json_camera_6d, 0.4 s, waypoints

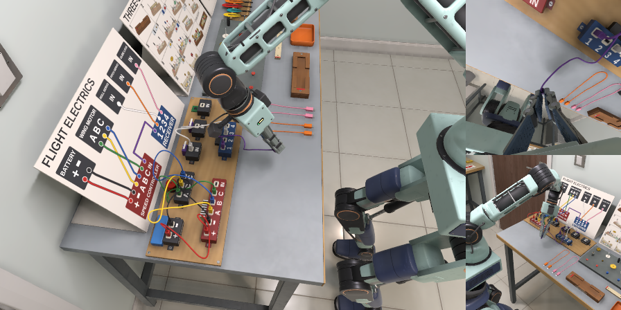R 106 -26 829, 50 44 75, -55 -51 67, 7. Base. Camera 764, -1 -57 -82
{"arm": {"position": [0.106, -0.026, 0.829], "rotation": [-0.674, 0.739, 0.013, -0.545, -0.509, 0.666], "gripper": 0.007}, "base": [0.000, 0.000, 0.000]}

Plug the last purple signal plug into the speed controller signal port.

{"arm": {"position": [0.054, -0.017, 0.803], "rotation": [-0.584, 0.697, -0.415, -0.773, -0.321, 0.547], "gripper": 0.000}, "base": [0.000, 0.000, 0.000]}
